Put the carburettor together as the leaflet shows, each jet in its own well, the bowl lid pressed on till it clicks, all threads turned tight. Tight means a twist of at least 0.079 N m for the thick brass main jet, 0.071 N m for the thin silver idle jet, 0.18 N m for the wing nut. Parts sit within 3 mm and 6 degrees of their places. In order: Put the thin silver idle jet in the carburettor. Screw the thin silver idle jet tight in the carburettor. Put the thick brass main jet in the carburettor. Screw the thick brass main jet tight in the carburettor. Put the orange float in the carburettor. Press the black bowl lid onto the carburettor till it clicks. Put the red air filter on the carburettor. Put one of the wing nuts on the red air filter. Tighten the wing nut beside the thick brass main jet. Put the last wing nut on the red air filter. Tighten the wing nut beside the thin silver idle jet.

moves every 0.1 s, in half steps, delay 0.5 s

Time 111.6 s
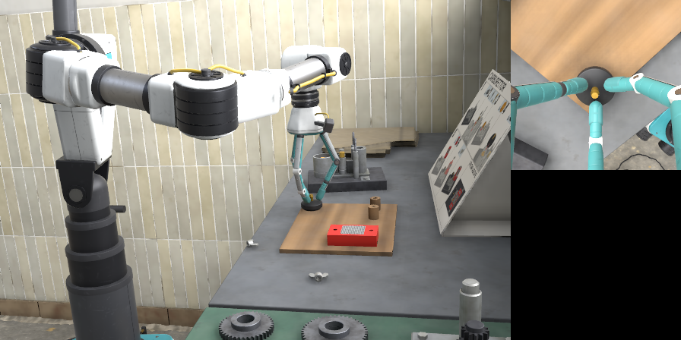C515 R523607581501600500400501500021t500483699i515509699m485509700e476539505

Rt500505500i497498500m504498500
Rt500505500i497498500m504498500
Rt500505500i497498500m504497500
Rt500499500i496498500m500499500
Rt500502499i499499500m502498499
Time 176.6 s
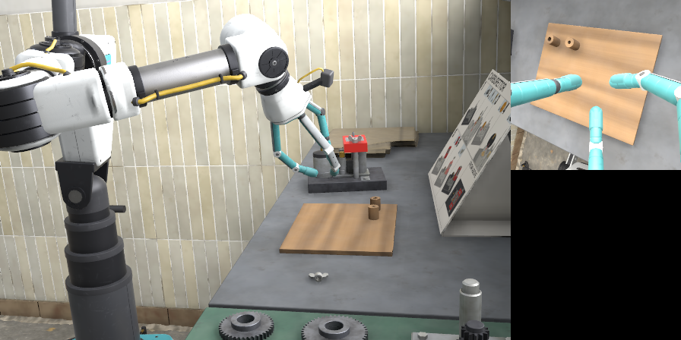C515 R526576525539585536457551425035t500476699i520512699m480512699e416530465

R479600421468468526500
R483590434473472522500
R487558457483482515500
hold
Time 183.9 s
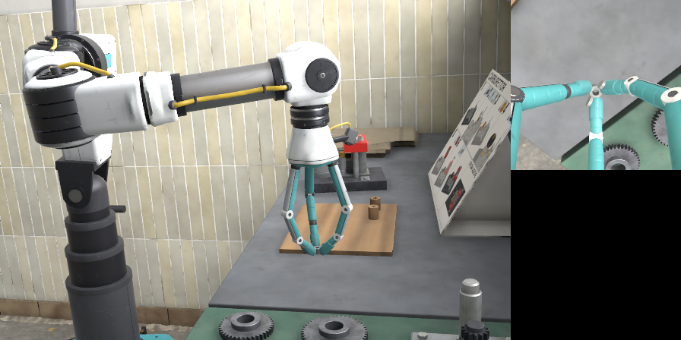C515 R518597488501600501506501400009t500488699i509506699m491505699e430530469

R517422603535506471500t500511497i488491495m510494497
R517438609537508468500i487491495m511493496
R519460617541508466500t500512496i487490494m512493495
R520476626544508463500
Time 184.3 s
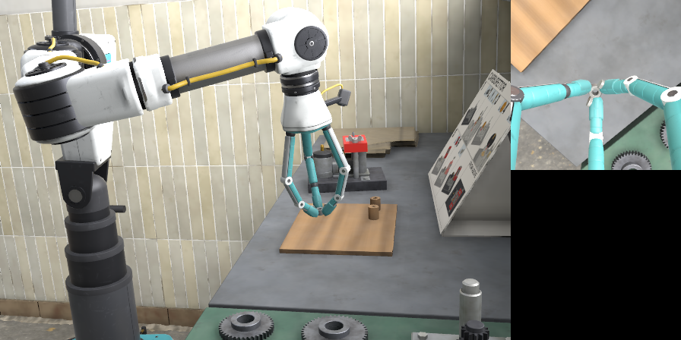C515 R521581501513598513504512401009t500488699i509505699m492505699e427528468

R522490633546506462500t500511496
R524498637545506464500
R526500638540506470500
R528502642535508477500e515518504
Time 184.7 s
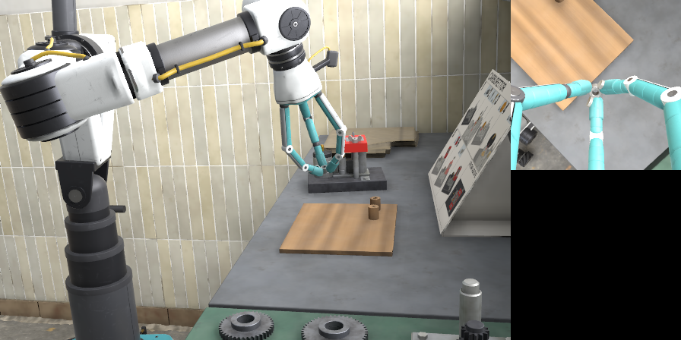C515 R526570519530590530504530405009t500488699i509505699m492505699e423527467

R528500645527508485500
R530500646518506493500
R531496647509506502500
R531496650500506510500
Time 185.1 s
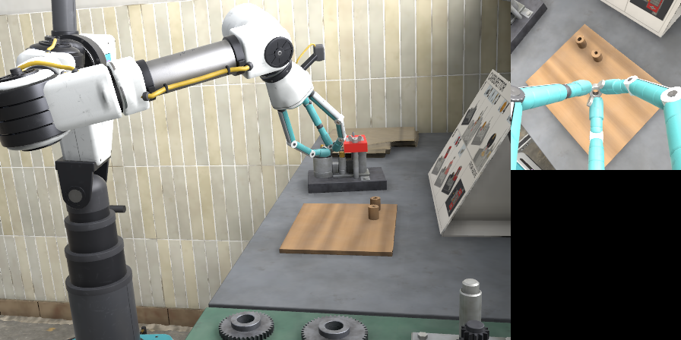C515 R531569541548574548508550414009t500489699i509506699m492505699e419531466

R533494648490506520500e653484574
R534492650481508525500e668464596
R536490651472508534500
R537490652465508539500
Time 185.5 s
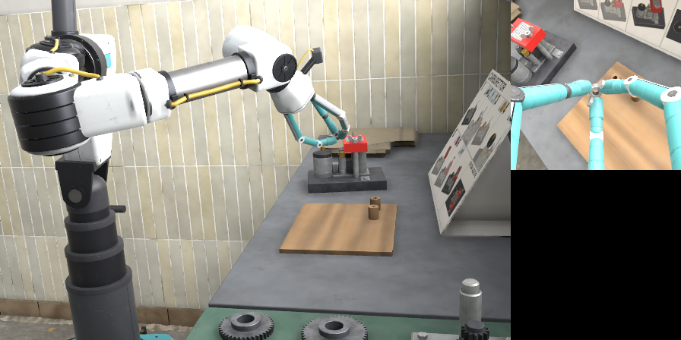C515 R537568564553565554508560420009t500489699i509506699m492505699e430533469

R539490653460508542500
R539492653457510543500
R536496654457510543500
R535502652458510541500
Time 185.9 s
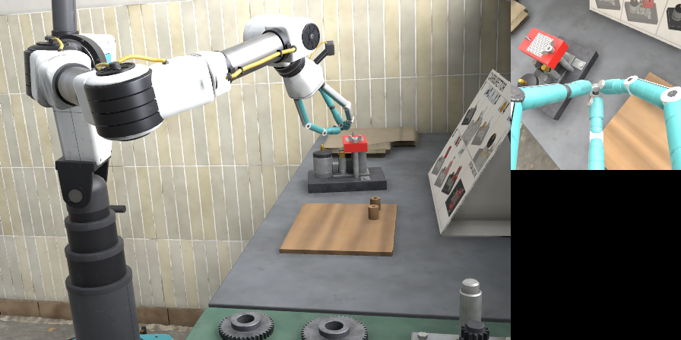C515 R542569587546575547498554416009t500489699i509506699m492505699e457529484

R532510645461510538500
R531514637465510533500
R524526614469508527500
R517540586478506519500
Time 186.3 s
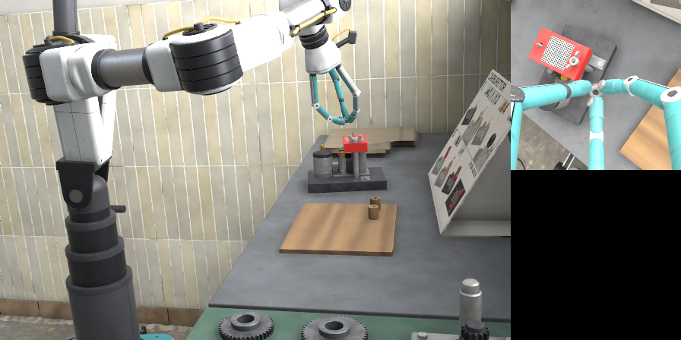C515 R547569607529591530484535408009t500489699i509506699m492505699e478521507

R510540553487504510500
R503528525
hold
R498502503
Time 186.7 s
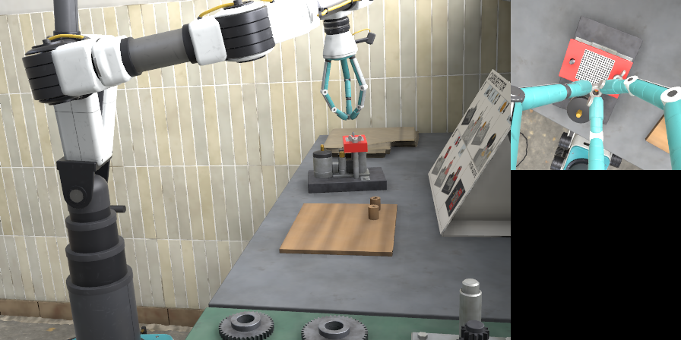C515 R552572631507600506474508404009t500489699i509506699m492505699e493512556

hold
hold
Ri486490494m510493496
hold
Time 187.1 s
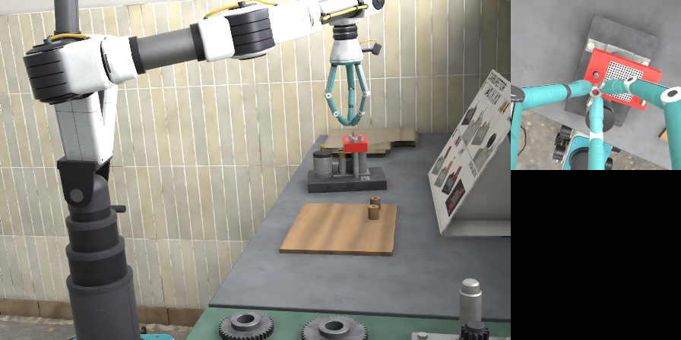C515 R553578637502600500472501404009t500489699i509506699m492505699e493514569

R497500500
hold
hold
R499500502
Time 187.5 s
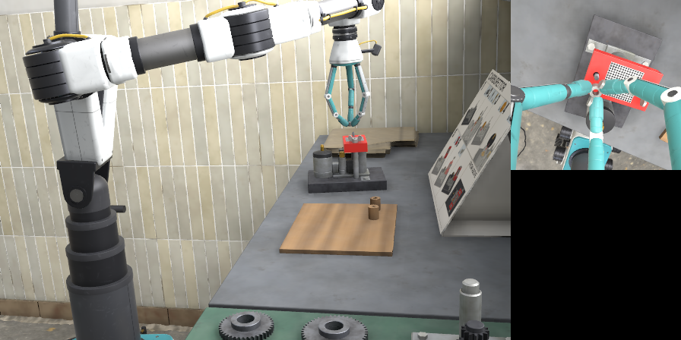C515 R553578637502600501472501404009t500489699i509506699m492505699e493514569

hold
R499498502
hold
R499500502
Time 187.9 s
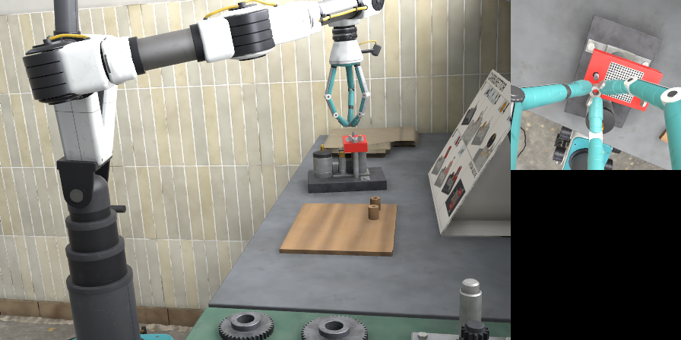C515 R553578637502600501472501404009t500489699i509506699m491505699e494515569

R505506504499500502500
R509514504
R509518504t501511496i487489493m511494496
R505516504
R500512500500500500500
R499508502
R497506500
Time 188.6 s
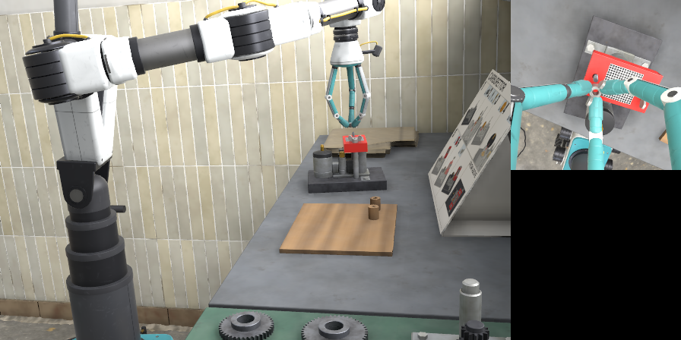C515 R554579637501600500472501404009t500489699i509506699m491505699e493515570

R499506502
hold
hold
hold
